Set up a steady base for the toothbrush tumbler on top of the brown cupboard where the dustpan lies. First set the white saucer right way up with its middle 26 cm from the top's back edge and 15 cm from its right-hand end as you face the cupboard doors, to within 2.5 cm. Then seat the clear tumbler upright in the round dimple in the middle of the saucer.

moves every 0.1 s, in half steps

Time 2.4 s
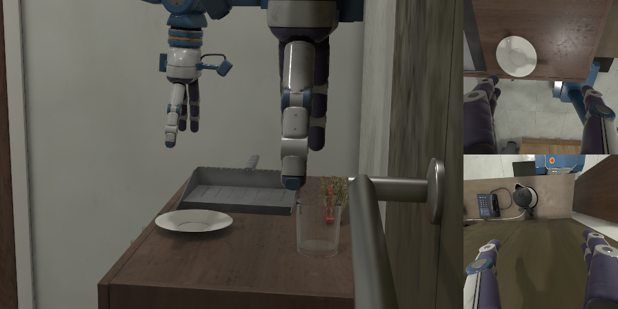C511 R514528394500600500513500599126t500425646i512574647m488574647e431446404 L477554569495600503486502401126t500575645i512426647m488426647e403477600

R494498502 L477496511500500502500
Lt500502499i500498499m500498499
Lt500510494i500490495m500490495
Lt500519488i500480489m500480489
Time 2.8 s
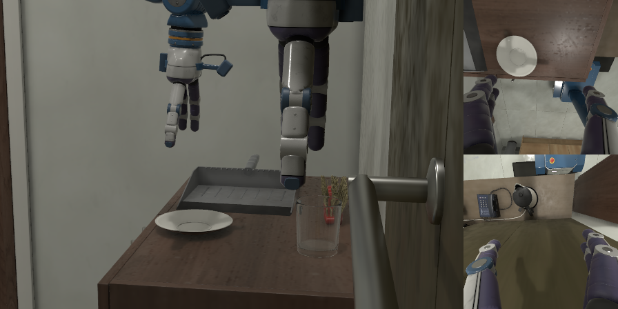C511 R514527394500600500513500599126t500425646i512574647m488574647e431446404 L477553569493600503486502401126t500580643i512421644m488421644e404475600

Lt500523482i500475484m500475484
Lt500518485i500480486m500480486
R494498500 L475496509t500511490
hold
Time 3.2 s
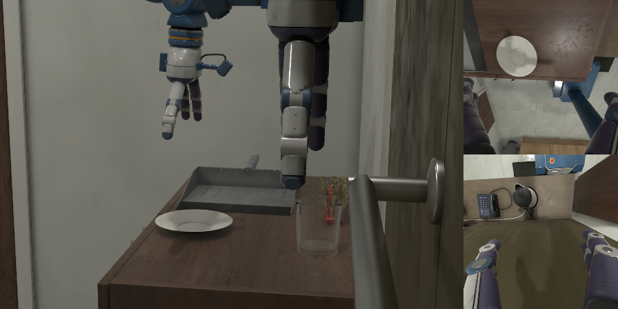C511 R514527394500600500513500599126t500425646i512574647m488574647e431446404 L477553569493600503486502401126t500601626i512399630m488399630e404475600

hold
L477500513t500499501i500501500m500501500
L479512519t500498502i500501501m500501501
L481526527t500490507i500507505m500507505
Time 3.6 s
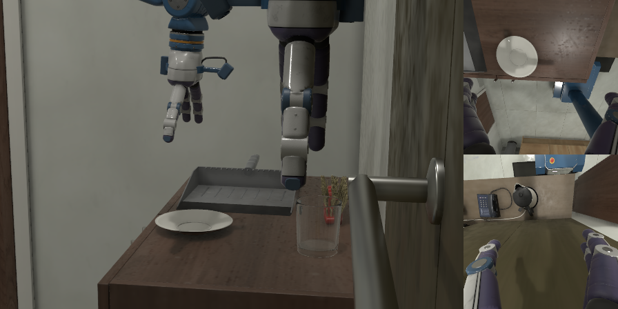C511 R514527393500600500513500599126t500425646i512574647m488574647e431446404 L477556570493600503486502401126t500601627i512399630m488399630e404475600

L482542539t500496503i500503503m500503503
L484554545498500500500t500489507i500510506m500510506
L485564551498498498500t500500501i500500499m500500499
L485568553498498496500t500493505i500504503m500504503
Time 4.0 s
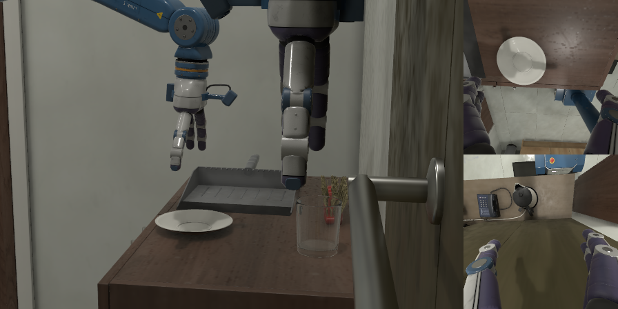C511 R514527394500600500513500599126t500425646i512574647m488574647e431446404 L479570579494600501487500401126t500593633i512406634m488406634e406480600

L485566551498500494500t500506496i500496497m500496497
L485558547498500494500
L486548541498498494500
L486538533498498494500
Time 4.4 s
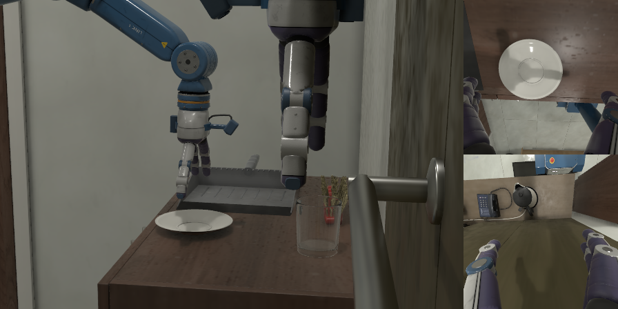C511 R514527394500600500513500599126t500425646i512574647m488574647e431446404 L481583586497600500487499401126t500597630i512403632m488403632e409482600

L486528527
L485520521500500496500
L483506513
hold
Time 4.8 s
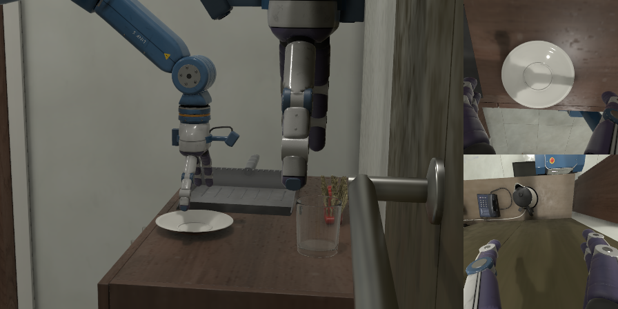C511 R514527393500600500513500599126t500425646i512574647m488574647e431446404 L482589590500600500487500401126t500598629i512403632m488403632e413481598

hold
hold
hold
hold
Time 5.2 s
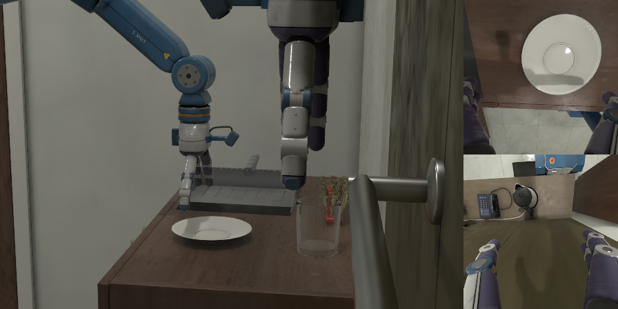C511 R514527393500600500513500599126t500425646i512574647m488574647e431446404 L482589590500600500487500401126t500598629i512403632m488403632e413481598

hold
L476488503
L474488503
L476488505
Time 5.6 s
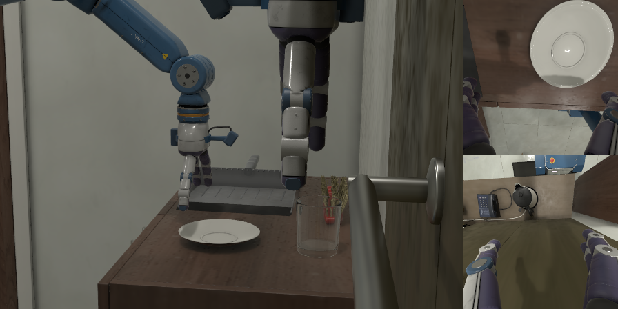C511 R514527394500600500513500599126t500425646i512574647m488574647e431446404 L482589590500600500487500401126t500598629i512403632m488403632e412482599

hold
hold
L491494489
L503498474
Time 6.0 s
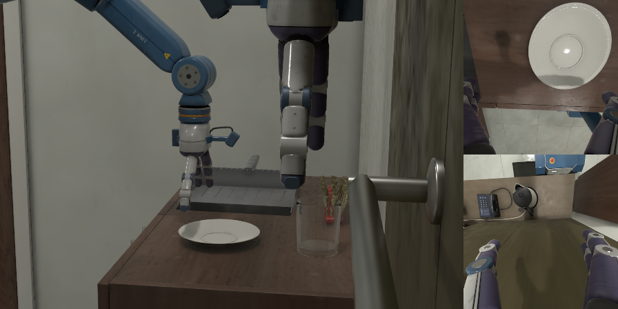C511 R514527394500600500513500599126t500425646i512574647m488574647e431446404 L483590588500600499487499401126t500598629i512403632m488403632e414480597

L518504459
L527508447
L531514446
L527520453500500498500
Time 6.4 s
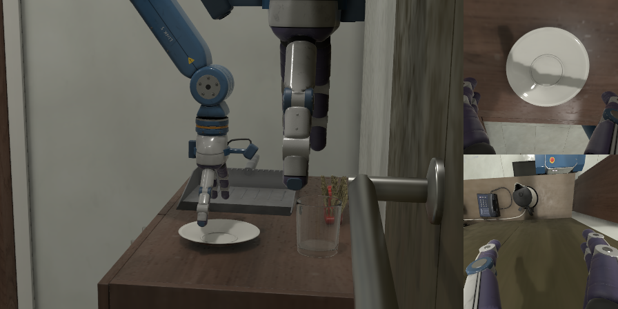C511 R514527393500600500513500599126t500425646i512574647m488574647e431446404 L491594577499600500487500401126t500598629i512402632m488402632e434471582

L514528469
L501534488
L492530500
L490520503
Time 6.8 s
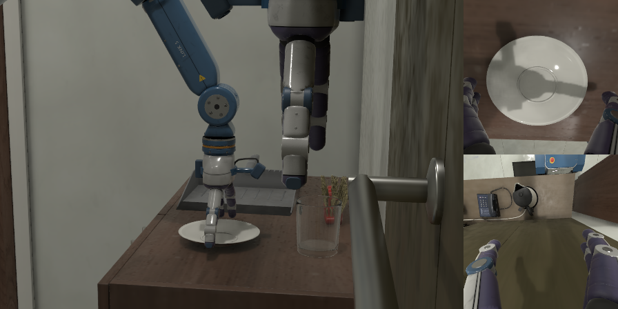C511 R514527393500600500513500599126t500425646i512574647m488574647e431446404 L494601574500600500487500401126t500598629i512402632m488402632e443474574

L490506503
hold
L488494503
hold
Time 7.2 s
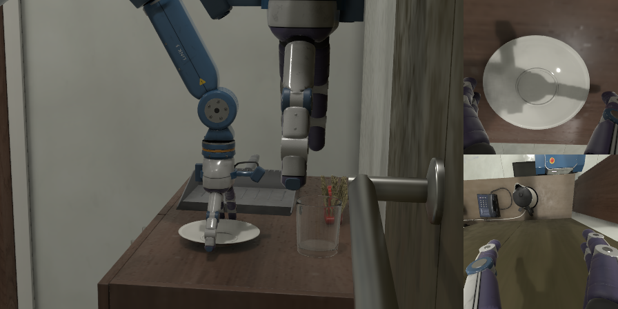C511 R514527393500600500513500599126t500425646i512574647m488574647e431446404 L494603573501600499487499401126t500598629i512402632m488402632e444475573

hold
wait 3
L490494505
L492494506
hold
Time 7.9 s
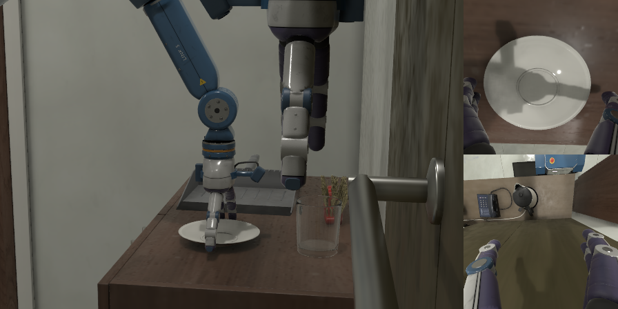C511 R514527393500600500513500599126t500425646i512574647m488574647e431446404 L494603574501600499487499401126t500598629i512402632m488402632e444476573

hold
hold
Lt500496504i500506503m500506503
hold
Lt500495504i500506503m500506503
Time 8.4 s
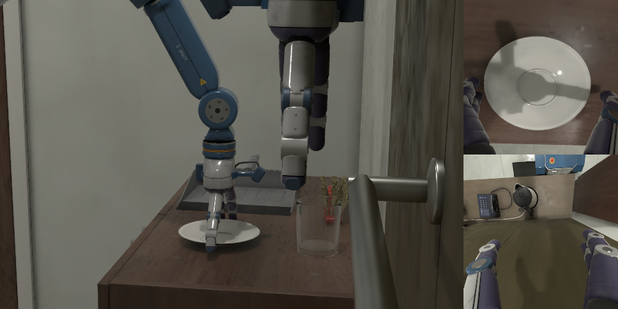C511 R514527393500600500513500599126t500425646i512574647m488574647e431446404 L494603574501600499487499401126t500596632i512407634m488407634e444476573

Lt500494505i500505504m500505504
Lt500494504i500505504m500505504
Lt500495504
Lt500495504i500505504m500505504
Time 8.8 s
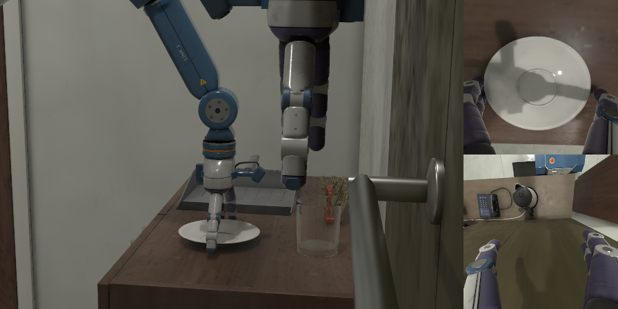C511 R514527393500600500513500599126t500425646i512574647m488574647e431446404 L494603574501600499487499401126t500589636i512412638m488412638e444476573

Lt500496503i500505503m500505503
Lt500495504i500501501m500502502
Lt500494504m500500499
Lt500494503i500499499m500499499
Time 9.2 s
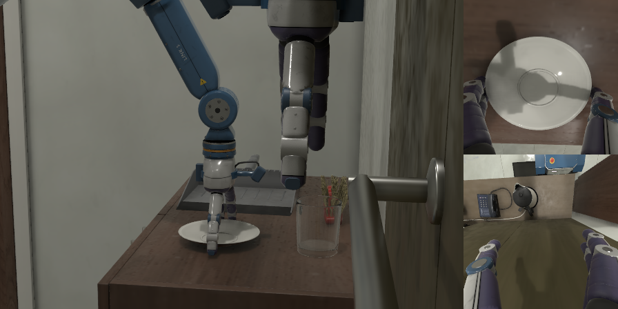C511 R514527394500600500513500599126t500425646i512574647m488574647e431446404 L494603574501600499487499401126t500584641i512414639m488414639e444476573

Lt500494503
hold
Lt500497501i500505503m500504502
Lt500483506i500516507m500514506
Lt500469508i500526510m500525509
L488484503t500465508i500528510m500527510
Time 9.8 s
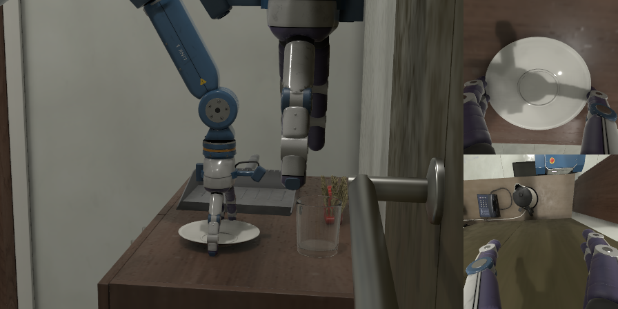C511 R514527393500600500513500599126t500425646i512574647m488574647e431446404 L494602574501600499487499401126t500577643i512416640m488416640e444475573

L486470501m500525509
L487460483t500466507m500525509
L484458455m500526509
L484468435
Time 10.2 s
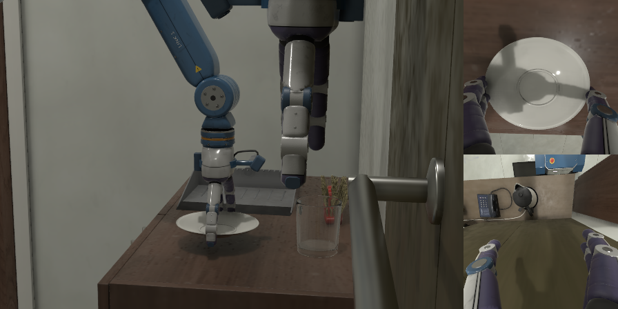C511 R514527394500600500513500599126t500425646i512574647m488574647e431446404 L494596567501600499487499401126t500576644i512416640m488416640e442470573

L482484425502500502500
L484504435
L487522453502498502500
L487528477
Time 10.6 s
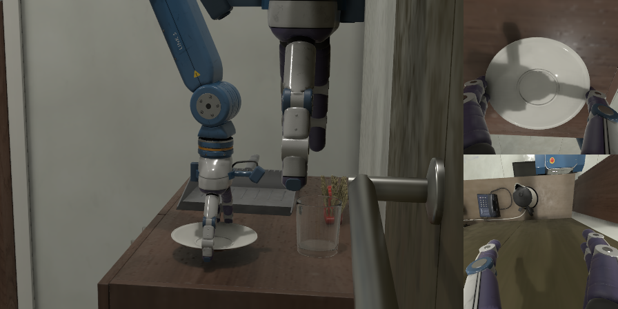C511 R514527393500600500513500599126t500425646i512574647m488574647e431446404 L493599554499600501487501401126t500576644i512416640m488416640e449468562

L488524495
L488514503
hold
L490494503
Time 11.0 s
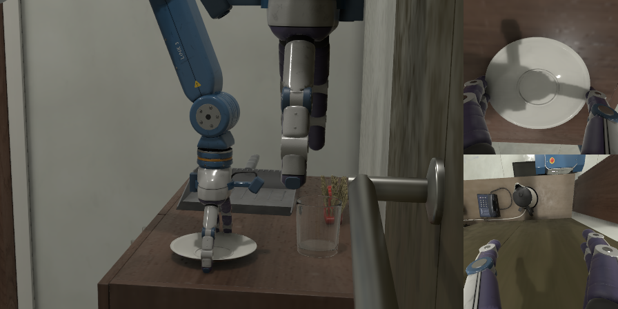C511 R514527394500600500513500599126t500425646i512574647m488574647e431446404 L492602553500600500487500401126t500576644i512416640m488416640e451470559

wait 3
L490496505t500475507i500520508m500520508
Lt500492503i500507503m500507503
Lt500501499i500499499m500499499
Lt500503498i500497498m500497498
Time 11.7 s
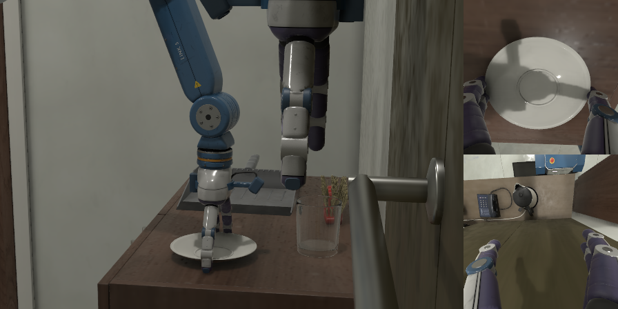C511 R514527394500600500513500599126t500425646i512574647m488574647e431446404 L492602553500600500487500401126t500578643i512414639m488415639e451471559

Lt500504497i500495496m500495496
Lt500521485i500483489m500483489
Lt500522484i500486491m500484490
Lt500515489i500493496m500492495
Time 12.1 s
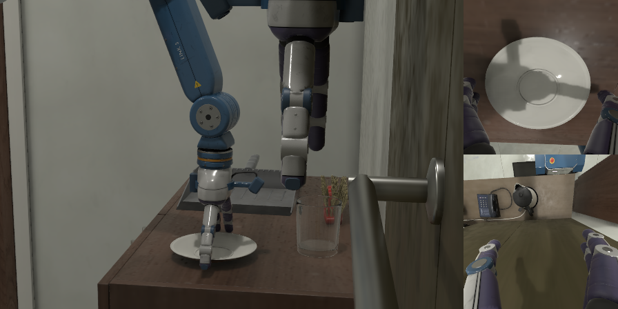C511 R514527393500600500513500599126t500425646i512574647m488574647e431446404 L492602553500600500487500401126t500597630i512401631m488400630e452471559

Lt500504496m500501500
Lt500499501
hold
Lm500498499
hold
Lm500498499
hold
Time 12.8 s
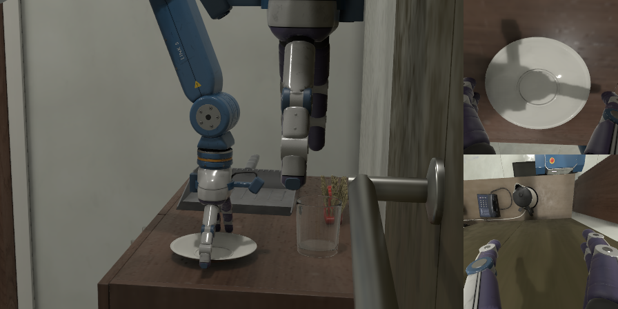C511 R514527393500600500513500599126t500425646i512574647m488574647e431446404 L492602553500600500487500401126t500598629i512402631m488402631e452471559

L490490505t500495505i500506503m500507504
L490468505t500489509i500512508m500513508
L494442506502498498500t500488509i500512508m500512508
L506424508502490494500t500487509i500511507m500511507
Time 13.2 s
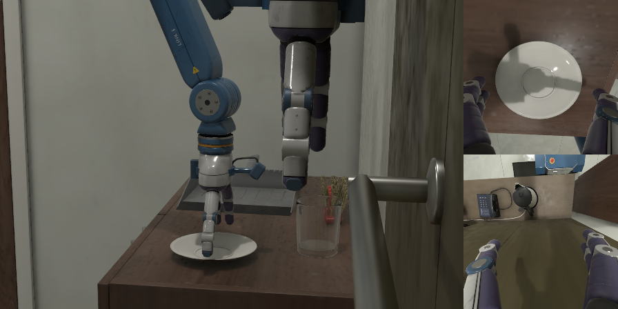C511 R514527394500600500513500599126t500425646i512574647m488574647e431446404 L493594553501600500488501401126t500588638i512412638m488413639e449466561

L521418511503482488500t500488508i500514509m500512508
L547428517503476484500t500490506i500513507m500512507
L569446522503472482500t500490504i500512505m500511505
L581462522503470480500t500491502i500513502m500512502
